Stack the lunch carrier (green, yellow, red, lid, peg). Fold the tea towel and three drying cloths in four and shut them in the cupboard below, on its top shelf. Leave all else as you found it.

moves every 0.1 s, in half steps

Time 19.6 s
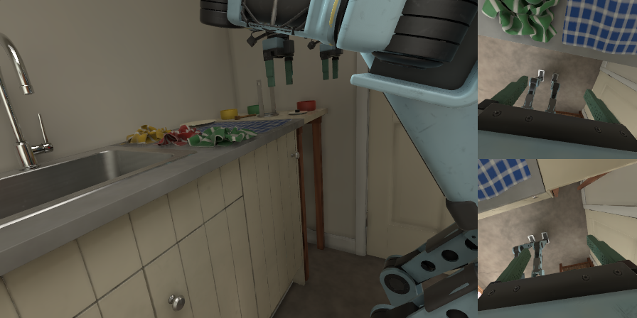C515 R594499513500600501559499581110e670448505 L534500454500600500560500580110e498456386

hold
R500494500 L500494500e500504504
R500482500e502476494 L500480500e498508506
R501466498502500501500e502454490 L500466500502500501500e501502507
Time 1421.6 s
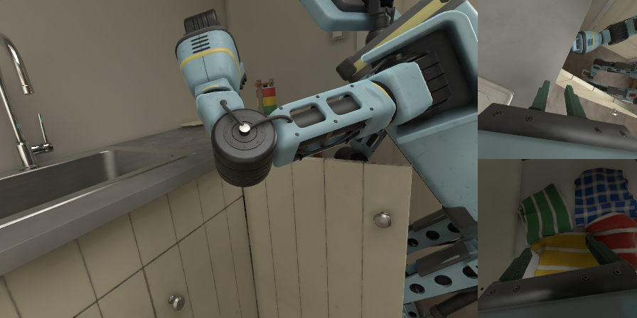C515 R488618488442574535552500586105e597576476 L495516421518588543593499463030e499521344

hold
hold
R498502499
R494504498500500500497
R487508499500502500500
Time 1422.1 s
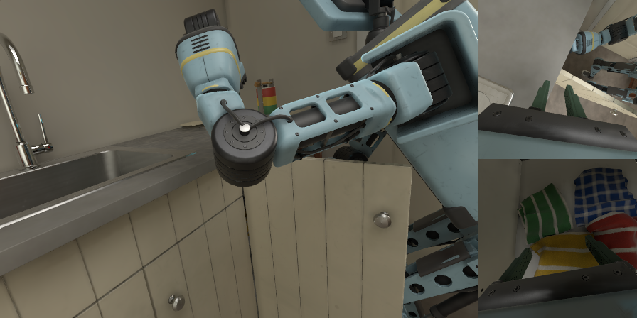C515 R488619488442574535552500586102e596575476 L495516421518588543593499463030e499521344

R483512499500504500496
R480514496
R481514494500502500500e473480502
R487510499e479484508
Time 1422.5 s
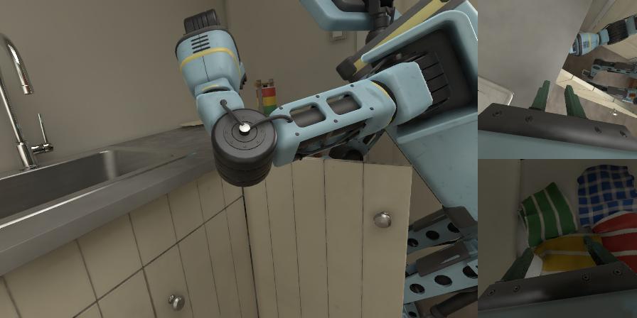C515 R484621487443574536554500584098e591572476 L495516421518588543593499463030e499521344

R494506499500502500500e488490508
R498504499e493496506
hold
hold
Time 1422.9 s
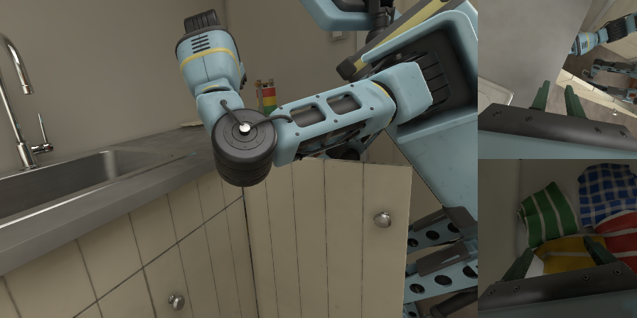C515 R483622487443574537555500584098e590570477 L495516421518588543593499463030e499521344

hold
R500502500
R499504502500500500491
R496510505
R495514507500500500490
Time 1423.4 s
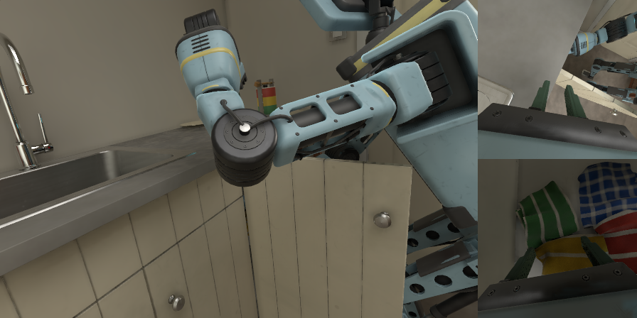C515 R482623488443574537555500584089e589570477 L495516421518588543593499463030e499521344

R495518507
R495520507
R495518507
R496518505
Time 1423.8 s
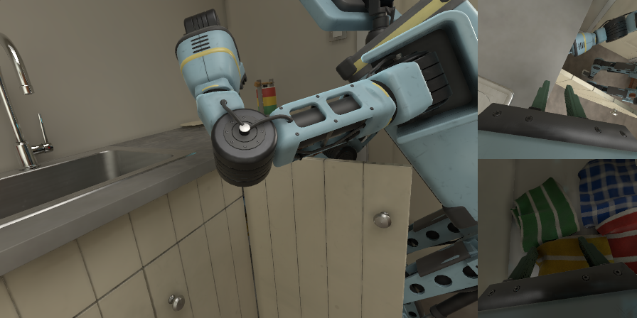C515 R481628489443574537555500584080e587568477 L495516421518588543593499463030e499521344

R497518503
R497514503
R497510503e488488508
Re492492509
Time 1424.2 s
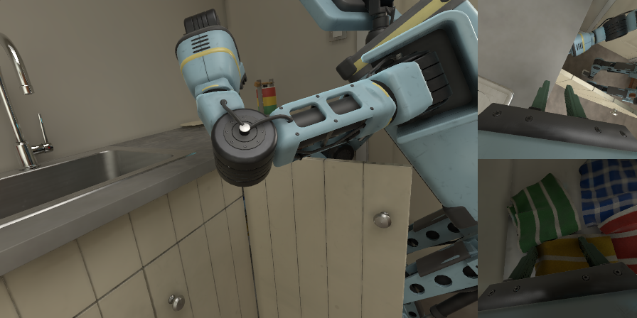C515 R480631490443574537555500584080e584565477 L495516421518588543593499463030e499521344

R499502502
hold
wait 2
R500502500
R500506500
